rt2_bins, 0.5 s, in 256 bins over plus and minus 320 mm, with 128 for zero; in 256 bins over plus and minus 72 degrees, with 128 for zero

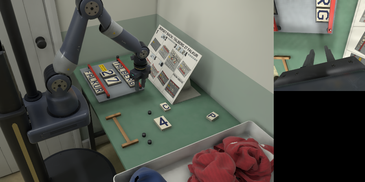R 464 -39 77, 0 2 -100, 95 31 0, 36. Base. Camera -65 -1043 925, 36 71 -61, 89 -45 0

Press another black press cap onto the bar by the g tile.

0 123 81 127 127 128 122 172 128 128 128
